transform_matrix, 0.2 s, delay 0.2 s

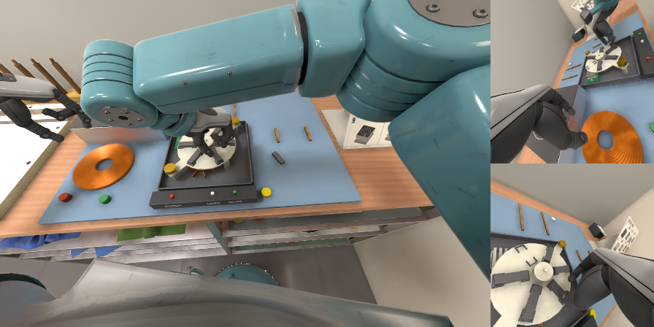R 410 109 94, 0 -1 -100, 77 -64 0, 12, tips 15 28 124, 15 66 125, 7 44 72. L 383 423 139, 1 0 -100, -83 56 0, 25, tips 15 -19 125, 15 -74 125, 6 -44 74. Base. Camera 168 10 391, 57 7 -82, 13 -99 0
right matrix: 0.639 0.769 -0.003 0.410 0.769 -0.639 -0.009 0.109 -0.008 0.003 -1.000 0.094; gripper: 0.012; thumb: 0.015 0.028 0.124; index: 0.015 0.066 0.125; middle: 0.007 0.044 0.072
left matrix: -0.563 -0.827 0.006 0.383 -0.827 0.563 0.003 0.423 -0.006 -0.003 -1.000 0.139; gripper: 0.025; thumb: 0.015 -0.019 0.125; index: 0.015 -0.074 0.125; middle: 0.006 -0.044 0.074
base: 0.000 0.000 0.000

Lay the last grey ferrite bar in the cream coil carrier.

right matrix: 0.380 0.925 -0.011 0.416 0.924 -0.381 -0.030 0.091 -0.032 0.001 -0.999 0.098; middle: 0.007 0.044 0.074
left matrix: -0.563 -0.827 0.006 0.383 -0.827 0.563 0.003 0.423 -0.006 -0.003 -1.000 0.140; thumb: 0.015 -0.019 0.124
